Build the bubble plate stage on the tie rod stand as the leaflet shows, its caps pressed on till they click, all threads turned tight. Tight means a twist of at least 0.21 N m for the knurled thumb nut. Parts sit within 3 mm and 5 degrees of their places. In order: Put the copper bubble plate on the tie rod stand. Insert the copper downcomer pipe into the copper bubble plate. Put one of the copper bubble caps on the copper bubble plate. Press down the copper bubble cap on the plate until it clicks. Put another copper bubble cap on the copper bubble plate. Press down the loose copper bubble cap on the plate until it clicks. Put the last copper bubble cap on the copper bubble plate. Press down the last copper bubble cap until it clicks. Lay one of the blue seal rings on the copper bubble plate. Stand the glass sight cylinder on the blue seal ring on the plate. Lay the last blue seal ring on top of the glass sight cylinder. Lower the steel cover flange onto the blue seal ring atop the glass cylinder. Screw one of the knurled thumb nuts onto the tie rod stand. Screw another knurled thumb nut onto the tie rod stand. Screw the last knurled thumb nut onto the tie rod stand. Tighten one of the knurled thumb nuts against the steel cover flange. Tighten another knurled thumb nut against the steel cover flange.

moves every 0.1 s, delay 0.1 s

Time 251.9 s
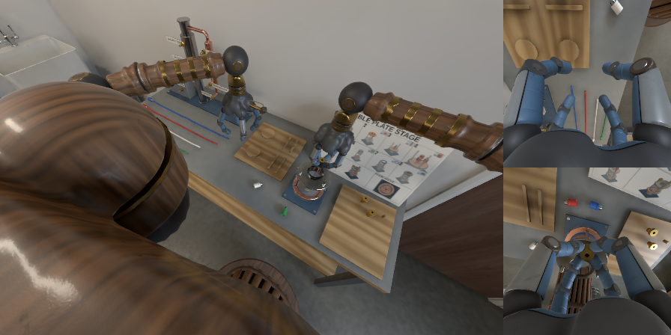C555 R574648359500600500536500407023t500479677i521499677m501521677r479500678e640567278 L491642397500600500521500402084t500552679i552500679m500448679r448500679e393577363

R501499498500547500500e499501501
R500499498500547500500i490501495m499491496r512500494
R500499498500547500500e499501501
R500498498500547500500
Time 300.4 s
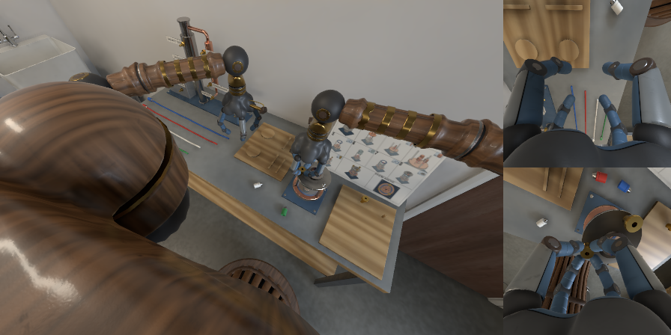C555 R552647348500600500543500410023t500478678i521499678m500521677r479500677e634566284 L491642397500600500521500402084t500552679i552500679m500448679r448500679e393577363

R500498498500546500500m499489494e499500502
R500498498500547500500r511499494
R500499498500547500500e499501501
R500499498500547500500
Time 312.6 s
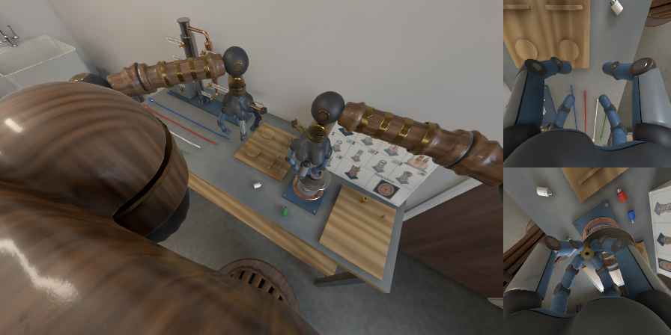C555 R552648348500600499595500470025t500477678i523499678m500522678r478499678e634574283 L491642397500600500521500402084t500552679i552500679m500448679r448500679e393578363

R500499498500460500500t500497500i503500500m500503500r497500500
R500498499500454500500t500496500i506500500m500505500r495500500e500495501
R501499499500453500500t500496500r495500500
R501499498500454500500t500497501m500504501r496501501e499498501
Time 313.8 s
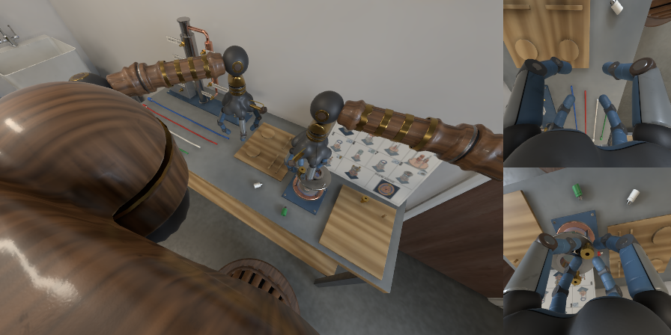C555 R552648348501600500482500598039t500471679i529500679m500529679r471500679e634569284 L491642397500600500521500402084t500552679i552500679m500448679r448500679e393577363

R500498499500454500500
R501499498500453500500e499498501
R501500498500453500500
R500499499500454500500e498497502
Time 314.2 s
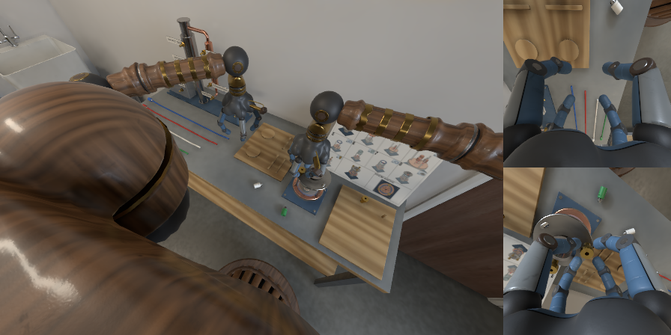C555 R552648348500600500427500568039t500471679i529500679m500529679r471500679e634568284 L491642397500600500521500402084t500552679i552500679m500448679r448500679e393577363

R500499499500454500500
R500499498501453500500e500497500
R500499498500453500500
R500499498500454500500
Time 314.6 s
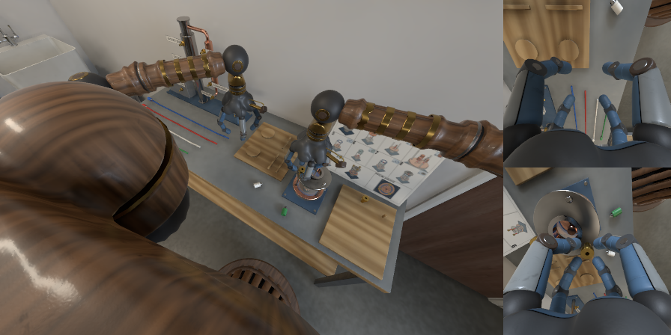C555 R552647348500600500400500503039t500471679i529500679m500529679r471500679e634566284 L491642397500600500521500402084t500552679i552500679m500448679r448500679e393577363

R500500498500454501500e500501500
R500499498500453500500
R500499499500453500500e498498502
R500499498500454500500
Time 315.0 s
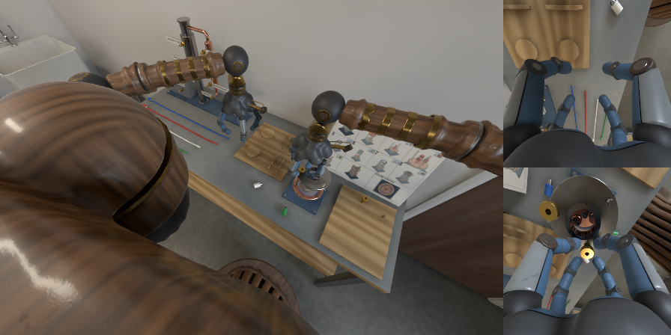C555 R552648348500600500423500436039t500471679i529500678m500529679r471500679e634567284 L491642397500600500521500402084t500552679i552500679m500448679r448500679e393577363

R501499498501454500500e500499500
R501499498501453500500
R500499499500453500500e498500502
R500499499500454500500
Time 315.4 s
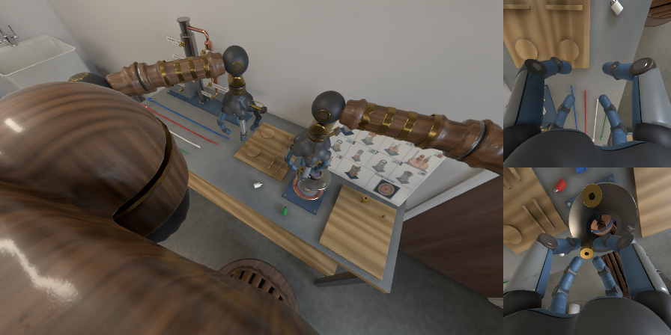C555 R553648348500600500485500401039t500471679i529500679m500529679r471500679e634566283 L491642397500600500521500402084t500552679i552500679m500448679r448500679e393577363

R500499499500454500500e499500502
R500499498500453500500
R500499498500454500500e500500501
R501499498500470500500
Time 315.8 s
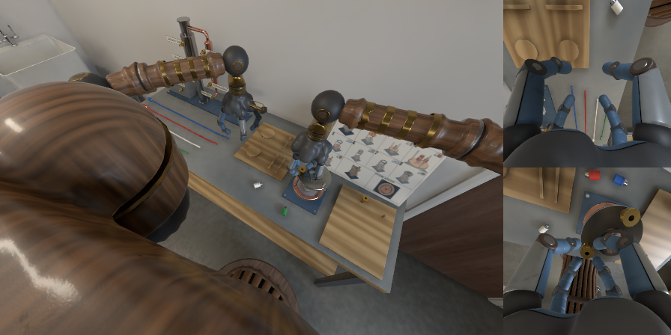C555 R552647348500600500554500416039t500471679i529500678m500529679r471500679e634566284 L491642397500600500521500402084t500552679i552500679m500448679r448500679e393577363

R501499499500489500500
R500499499
hold
Rt500502500i499500500m500499500r501500500
Rt500507500i494500500m500493500r507500500
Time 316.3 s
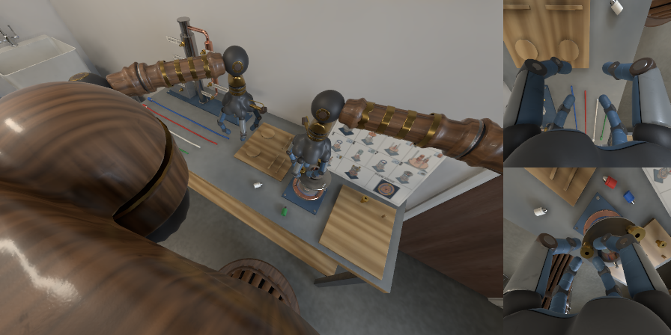C555 R552648348500600499575500434039t500471679i529500679m500529679r471500679e634565284 L491642397500600500521500402084t500552679i552500679m500448679r448500679e393577363

R500499498500502500500t500511500i489500500m500488500r512500500
R500499498500507500500t500501499i498500499m500498499r502500499
R500500499501512500500t500504498i494500497m500494497r506500497
R501500499501525500500t500507495i490500494m500490494r509500494e501500500
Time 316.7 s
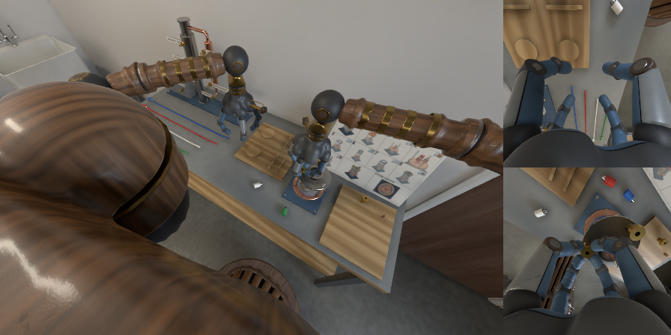C555 R552648348500600499570500428026t500477679i523500678m500523679r478500678e634566284 L491642397500600500521500402084t500552679i552500679m500448679r448500679e393577363

R501499498500539500500t500510495i487500493m500486493r513500493
R500499498500545500500i489500495m499488494e499501501
R500499498500546500500
R500498498500547500500t500508496e499502501
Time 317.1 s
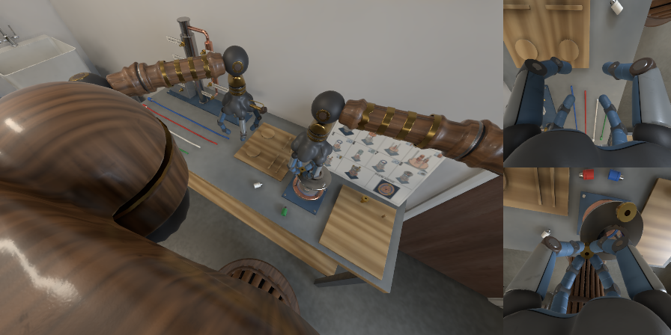C555 R552648348500600500527500404022t500479677i521500677m501521677r479501677e634566284 L491642397500600500521500402084t500552679i552500679m500448679r448500679e393577363

R500498498500547500500r512499494e499500501
R500499498500547500500
R500499498500547500500e499502501
R500499498500546500500
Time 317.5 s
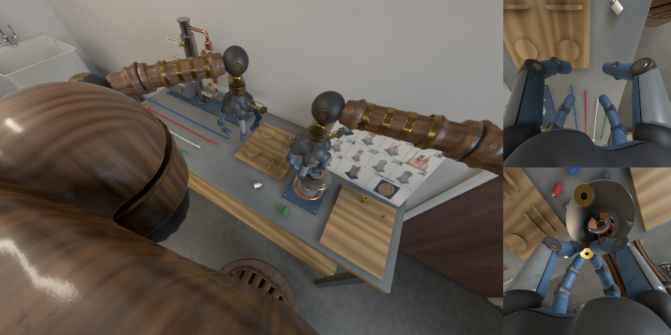C555 R552648348500600500456500410022t500479678i521500677m500521677r479500677e634566283 L491642397500600500521500402084t500552679i552500679m500448679r448500679e393577363

R500499498500546500500e499501501
R500499498500547500500
R500499498500547500500e499502501
R500499499500547500500
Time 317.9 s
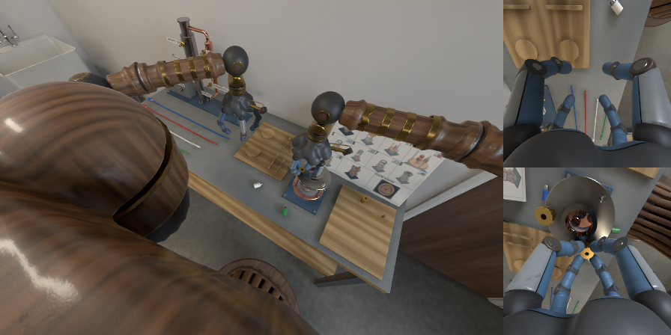C555 R552648348500600500408500462022t500479678i521500677m500521677r479500677e634567283 L491642397500600500521500402084t500552679i552500679m500448679r448500679e393577363

R500499499500547500500e499502501
R501499498500547500500
R501499498500546500500e499502501
R500499498500546500500
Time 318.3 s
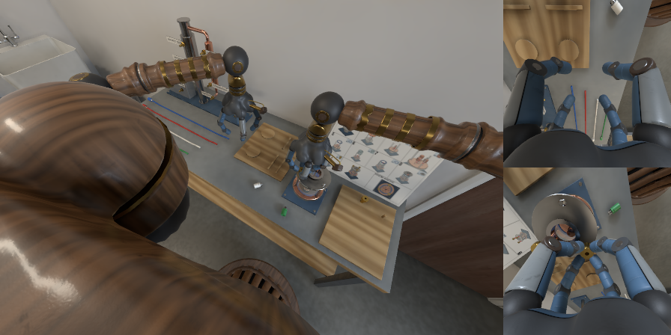C555 R552648348500600500409500541022t500479677i521500677m500521677r479500677e634568284 L491642397500600500521500402084t500552679i552500679m500448679r448500679e393578363

R500499498500547500500e499502501
R501499498500547500500
R500499498500547500500e499503501
R500499498500547500500
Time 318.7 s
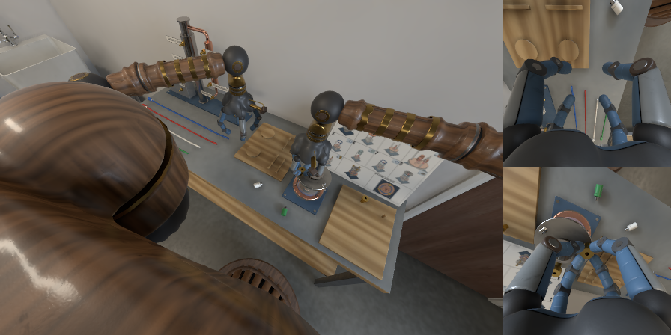C555 R552648348500600500459500591022t500479677i521500677m500521677r479501677e634568284 L491642397500600500521500402084t500552679i552500679m500448679r448500679e393577363

R500499498500547500500e499503501
R501499498500547500500
R501499498500546500500i489501494
R500499498500546500500e497503502
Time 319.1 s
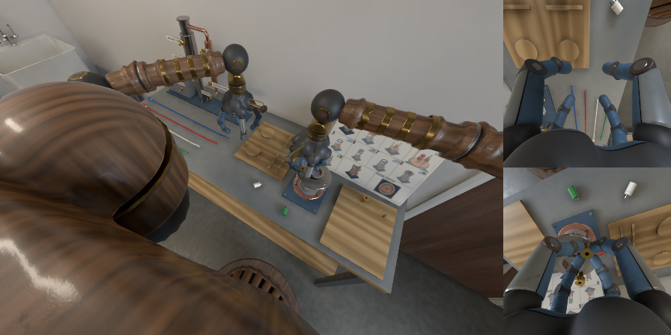C555 R552647348500600500530500595022t500479677i521500677m500521677r479501677e634569284 L491641397500600500521500402084t500552679i552500679m500448679r448500679e393577363

R500499498500547500500
R500499498500547500500e500503500
R501499498500547500500
R500499498500547500500e500503500
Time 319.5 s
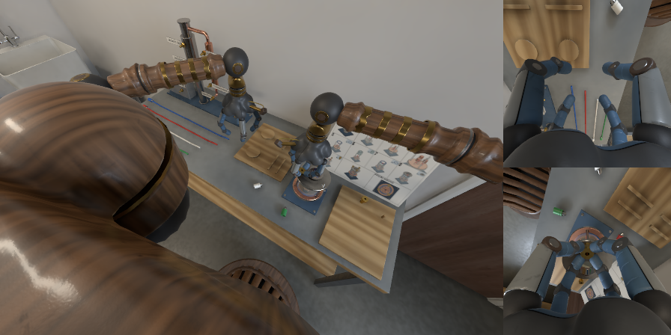C555 R552648348500600499585500552022t500479677i521500677m500521677r479500677e634572284 L491642397500600500521500402084t500552679i552500679m500448679r448500679e393577363

R500499498500547500500
R500499498500546500500e500504500
R500499498500546500500
R500499498500534500500
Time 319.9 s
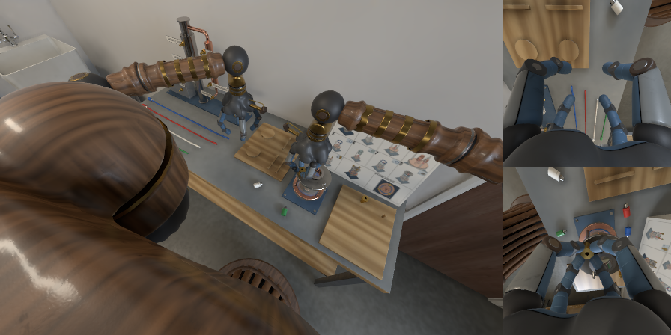C555 R552648348500600499600500491022t500479677i521500677m500521677r479500677e634572283 L491642397500600500521500402084t500552679i552500679m500448679r448500679e393577363

R500499498500515500500
hold
Rt500506497i491501495m499491495r509499495
Rt500507497i490501495m499490495r510499495
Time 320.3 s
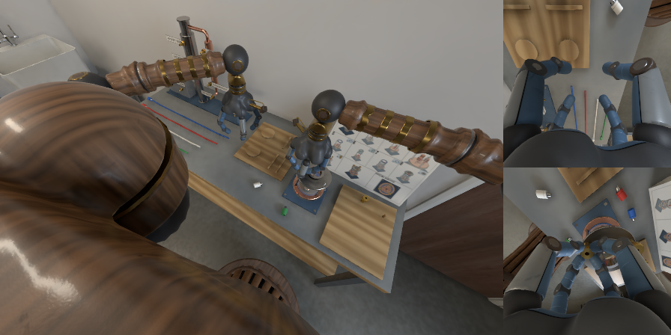C555 R552647348499600499592500461022t500479677i521500677m500521677r479500677e634573283 L491641397500600500521500402084t500552679i552500679m500448679r448500679e393577363

Rt500503499i495500498m500495498r505500498
Rt500500499i499500500m500500501r500501500
Rt500499500i501500500m500501500r499500500
Rt500499500i501500500m500502500r498500500
Rt500498499i502500499m500502499r498500499
Rt500497500i503500500m500503500r497500500
Rt500496500i504500500m500503500r497500500
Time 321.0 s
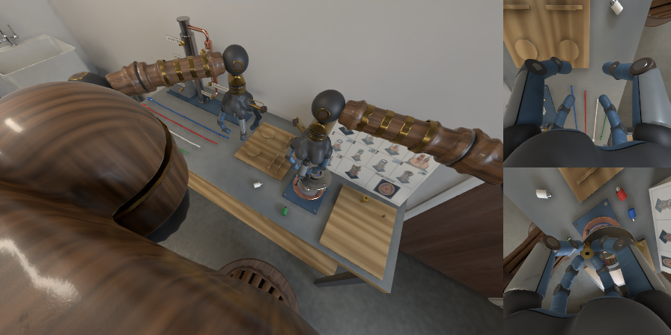C555 R552647348499600499592500461028t500476677i524500677m500524678r476500677e634573283 L491641397500600500521500402084t500552679i552500679m500448679r448500679e393577363

Rm500503500r497500500
Rt500497501i503500501m500503501r497500501
Rm500503501r497500501
Rt500498501i502500501m500503501r497500501
Ri502500501
hold
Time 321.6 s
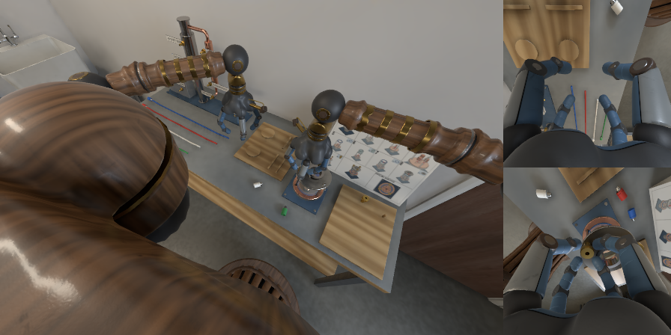C555 R552647348499600499592500461039t500471679i529500679m500529679r471500678e634573283 L491641397500600500521500402084t500552679i552500679m500448679r448500679e393577363

Rt500499500
hold
R500494499t500496500i504500500m500504500r496500500e498495502
R500485499e498491502
R502475498500495500500i503500500e501486500
R504468497500487500500e501483500
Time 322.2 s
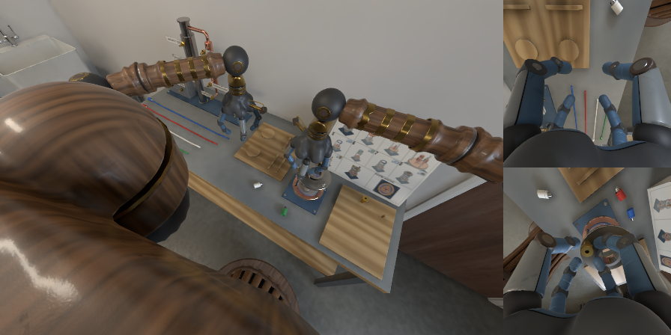C555 R552646348499600499592500461044t500468679i532500679m500532679r468500678e634572283 L491643397500600500521500402084t500552679i552500679m500448679r448500679e393578363

R514473496500482500500e507486494
R527489494500480500500
R542503492500477500500
R552510490500473500500e527505470
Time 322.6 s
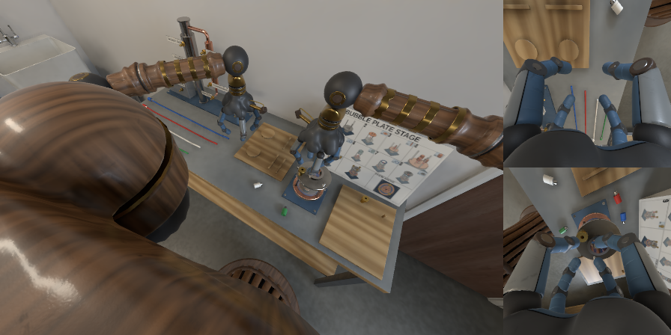C555 R559635347500600499599500486046t500467679i533500679m500533679r467500678e639566279 L491642397500600500521500402084t500552679i552500679m500448679r448500679e393577363

R557515489500472500500e528505465
R557516489500471500500
R555518490500471500500
R554521490500471499500e520510467
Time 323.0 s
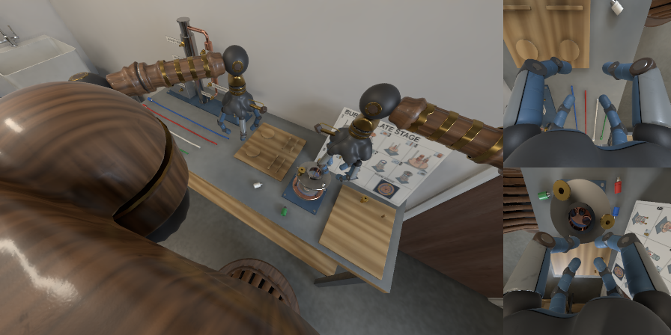C555 R583642343500600500596501528047t500467679i533500679m500533679r467500679e651569264 L491642397500600500521500402084t500552679i552500679m500448679r448500679e392577363

R555521490500471499500e517507469
R554522490500471500500e515507470
R553524490500471500500e512509473
R552526490501471499500e510509475
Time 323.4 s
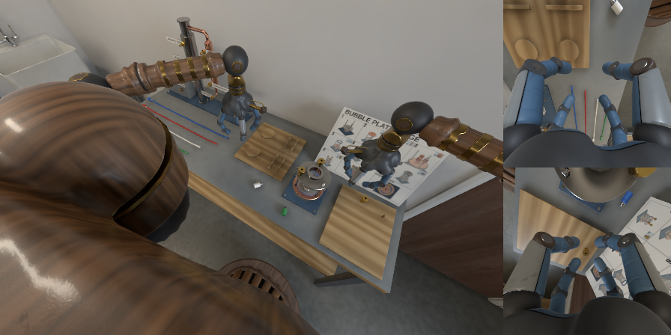C555 R607651339499600499574501567047t500467679i533500679m500533679r467500679e659573249 L491642397500600500521500402084t500552679i552500679m500448679r448500679e392577363

R545525491501474499500
R534524492500478500500
R521524495500482499500
R509523498501486499500
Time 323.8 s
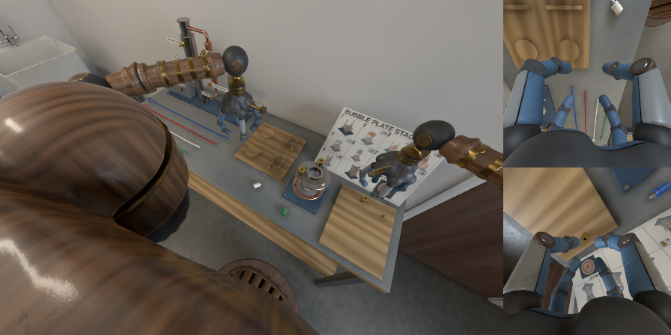C555 R628664335499600499539501592047t500467679i533500679m500533679r467500679e662579238 L491642398500600500521500402084t500552679i552500679m500448679r448500679e392577363

R501520498500492499500
R500514499500497500500
R499508499e499502502
Re499499503
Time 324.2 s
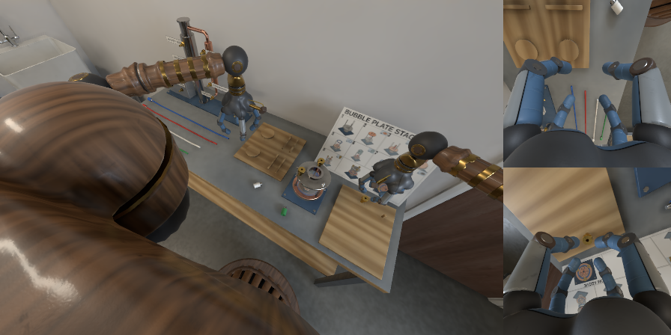C555 R629672335500600499529501596047t500467679i533500679m500533679r467500679e662582238 L491642397500600500521500402084t500552679i552500679m500448679r448500679e392577363

hold
hold
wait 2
R500500499
R500504499501498500500
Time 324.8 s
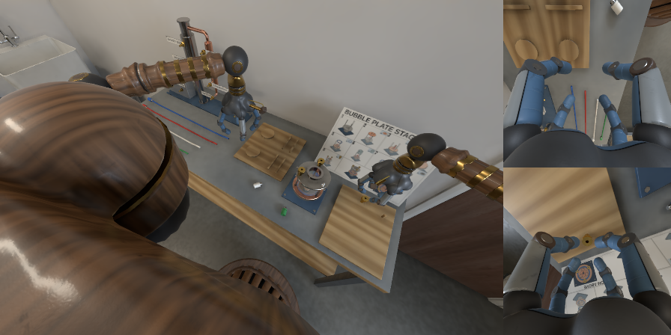C555 R629673335500600500529500596047t500467679i533500679m500533679r467500679e662582238 L491642397500600500521500402084t500552679i552500679m500448679r448500679e392577363

R500509498501495500500
R501517498500493500500
R501522499500493499500
R500522499500496499500
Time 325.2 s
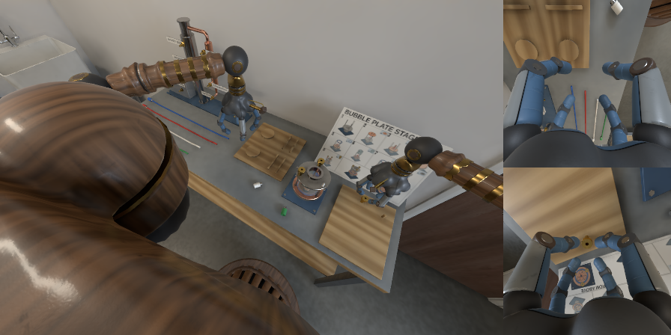C555 R629677335500600500522500597047t500467679i533500679m500533679r467500679e662584238 L491642397500600500521500402084t500552679i552500679m500448679r448500679e392577363

R500518499
R500512499e498506502
R500509498e498503504
hold
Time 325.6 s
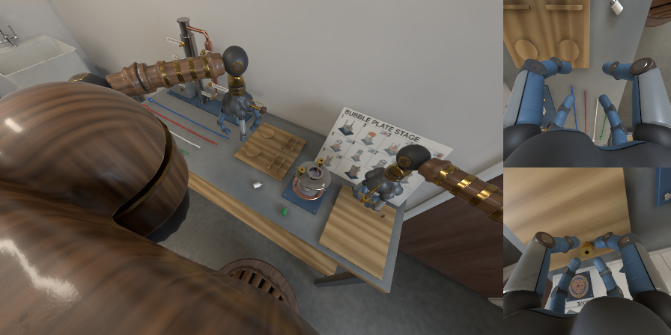C555 R629686335500600500519500598047t500467679i533500679m500533679r467500679e660589239 L491642397500600500521500402084t500552679i552500679m500448679r448500679e392577363

hold
R500499499
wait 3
Rt500506500i494500500m500494500r505500500
Rt500511500i489500500m500489500r510500500
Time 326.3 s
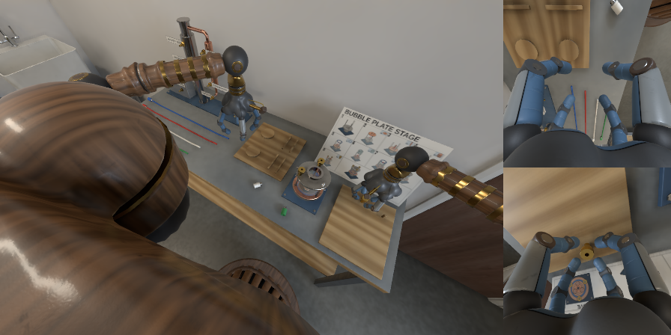C555 R629687335501600500519500598044t500468679i532500679m500532679r468500679e660589239 L491642397500600500521500402084t500552679i552500679m500448679r448500679e392577363

Rt500512500i488500500m500488500r511500500
Rt500512500i487500500m500487500r512500500
Rt500505500i494500500m500494500r505500500
Ri497500498m500497498r501499499
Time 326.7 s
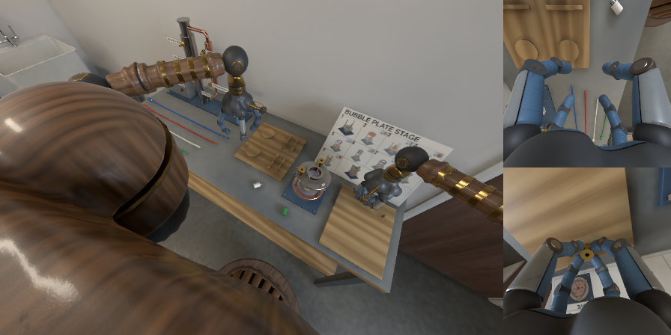C555 R629687335501600500519500598023t500479681i521500681m500522681r478501680e660589240 L491642397500600500521500402084t500552679i552500679m500448679r448500679e392577363

Rt500506496i492500495m500491495r507499496
Rt500510494i486500492m500486492r513500493
Rt500512493i483500491m500482490r516500491
Rt500511494i484500491r515500492
